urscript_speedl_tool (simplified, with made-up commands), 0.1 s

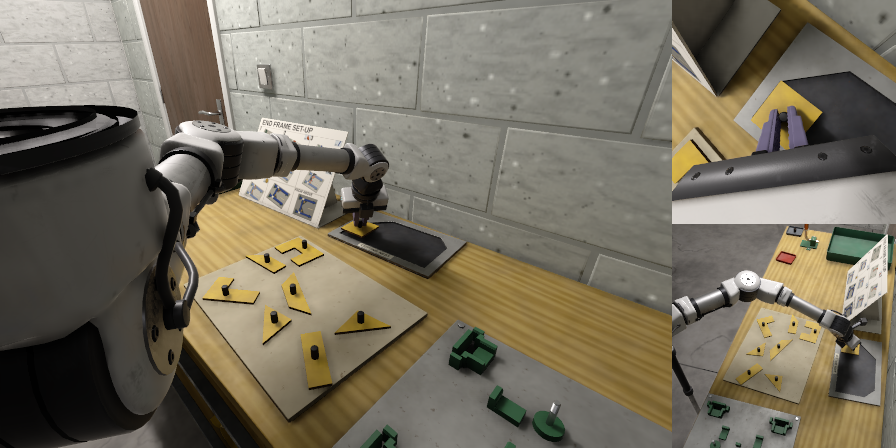R 52 427 840, -7 87 48, 99 0 13, 12. Base. Camera 472, -1 46 89, 100 3 0

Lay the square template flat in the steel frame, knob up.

speedl(in_tool([-0.006, -0.003, 0.015, 0.00, 0.00, 0.00]), a=5)
rq_move(255)
set_base([0.000, 0.000, 0.00])
